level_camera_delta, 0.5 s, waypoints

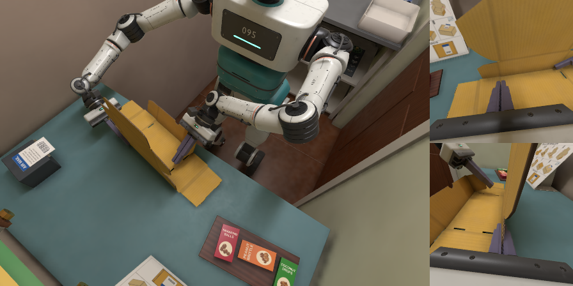R -299 771 420, 62 52 -58, -68 0 -73, 2. L -98 737 330, -53 62 -57, -73 1 69, 2. Base. Camera 794, 5 88 48, 100 -6 0

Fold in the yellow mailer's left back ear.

R499500500500500501498 L504507459529531464551 B500500500
